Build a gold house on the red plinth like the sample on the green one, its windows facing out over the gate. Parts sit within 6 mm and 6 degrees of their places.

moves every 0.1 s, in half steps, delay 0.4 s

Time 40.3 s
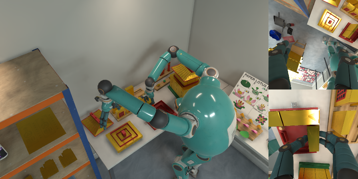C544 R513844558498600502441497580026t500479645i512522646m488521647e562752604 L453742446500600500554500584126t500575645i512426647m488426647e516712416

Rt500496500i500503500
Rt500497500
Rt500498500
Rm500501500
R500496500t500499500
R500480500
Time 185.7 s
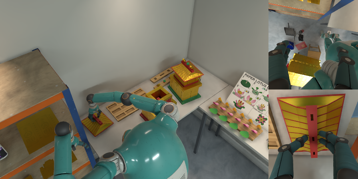C544 R403860535498600499425497434027t500478646i512522647m488522647e473781515 L406760401500600500574500567126t500575645i512426647m488426647e420727332

R501480502t500511496i500492497m500492497
R503458501500502500500e510462524
R509434499500504500500e518440538
R516414500499506498500m500492498e528430544
R529406501497510499500e538426547
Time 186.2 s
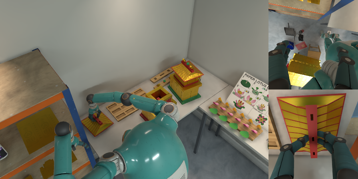C544 R403860535498600499425497434018t500482645i512517646m488517646e473781514 L406760401500600500574500567126t500575645i512426647m488426647e420727332

R539406503498514501500
R552410506500520500500
R566422505499524498500
R576430506497528499500
R584438508497530499500e582438540
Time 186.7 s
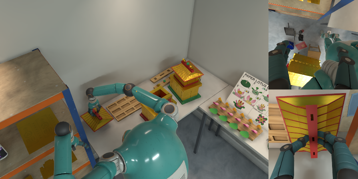C544 R406841535498600499422497438017t500482645i512517646m488517646e480765525 L406760401500600500574500567126t500575645i512426647m488426647e420727332

R589448510499534498500
R594454509499536498500
R595454511499536498500
R595456511496534498500
R594456509497534499500e591466508
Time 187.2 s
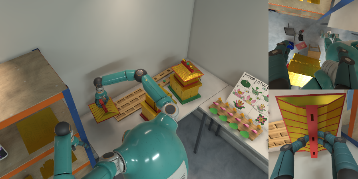C544 R424819538497600500409497458017t500482645i512517646m488517646e500747538 L406760401500600500574500567126t500575645i512426647m488426647e420727332

R594456509499536498500e594466502
R594456509499536498500e597474498
R596458508499536498500e593482496
R592454510500534500500e592484487
R594458509499534498500
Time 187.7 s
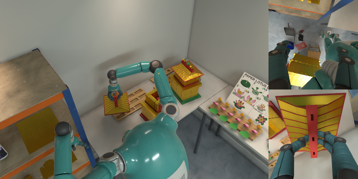C544 R451806541497600500400497491017t500482645i512517646m488517646e526736544 L406760401500600500574500567126t500575645i512426647m488426647e420727332

R592458510497534499500
R592450510498536501500
R594456509499536498500
R594456509499534498500
R592456510500534500500
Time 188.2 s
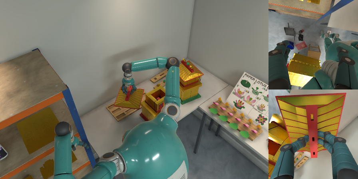C544 R477794544498600501403498525017t500482645i512517646m488517646e553731541 L406761401500600500574500567126t500575645i512426647m488426647e420727332

R593458512500534500500
R592464510499534498500
R589474510499534498500
R581496510500530500500
R568522508500526500500
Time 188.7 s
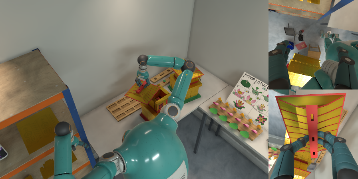C544 R503781547498600502417497556017t500482645i512517646m488517646e578735534 L406760401500600501574500567126t500575645i512426647m488426647e420727332

R548552506499518498500
R530570503499512498500
R515564502
R504546502
R500524500
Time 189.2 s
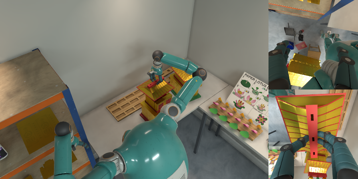C544 R527777550498600503438496578017t500482645i512517646m488517646e594744525 L406760401500600500574500567126t500575645i512426647m488426647e420727332

hold
hold
hold
R498502501502500499500
R499506503504500495500
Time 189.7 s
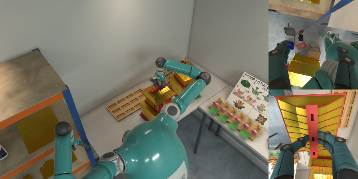C544 R531791550499600503442497581017t500482645i512517646m488517646e600749521 L406760401500600500574500567126t500575645i512426647m488426647e420727332

R502510503505500492500
R501510502
R500510500
R502510499
R502512499
R500512500
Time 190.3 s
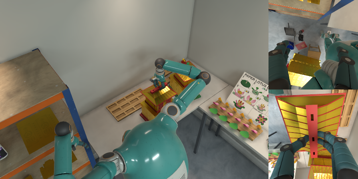C544 R531792551502600505442497581017t500482645i512517646m488517646e599748522 L406760401500600500574500567126t500575645i512426647m488426647e420727332

R500512500
R500510500t500509497i500493498m500491497
R500510500
R500510500
R500500500
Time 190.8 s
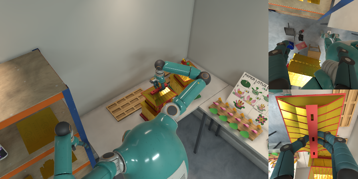C544 R531795551502600505442497581017t500482645i512517646m488517646e599748521 L406760401500600500574500567126t500575645i512426647m488426647e420727332

hold
hold
hold
R500500500
hold
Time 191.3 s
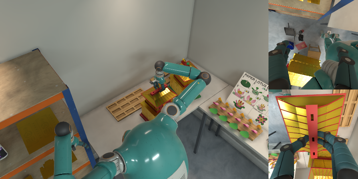C544 R531797551502600506442497581017t500482645i512517646m488516646e600748521 L406760401500600500574500567126t500575645i512426647m488426647e420727332

Rt500508497i500495498m500493497
Rt500503499i500498499m500497499
Rt500499500i500501500m500501500
Rt500498500i500502500m500502500
Rt500497500i500503500m500503500
Rt500496500i500504500m500504500
Rt500494500i500506500m500506500
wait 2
Rm500502500
R500498500
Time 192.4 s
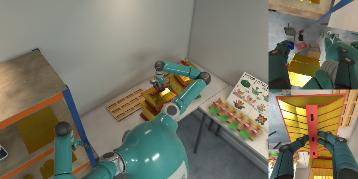C544 R531797551502600505442497581024t500479645i512520646m488520646e600748521 L406760401500600500574500567126t500575645i512426647m488426647e420727332

R500484500
R498468501
R497456507500502500500
R493452516498502501500
R485470534498504501500
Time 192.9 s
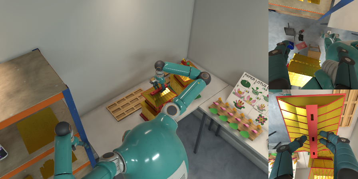C544 R531797551502600505442497581034t500474645i512525646m488525646e600748521 L406760401500600500574500567126t500575645i512426647m488426647e420727332

R478492553496506500500
R472508566496508500500t500503500i500498500m500498500
R469516570497508502500t500501500i500499500m500499500
R475516557497506502500t500503499i500497499m500497499
R486512539498504501500t500499500i500500501m500500501
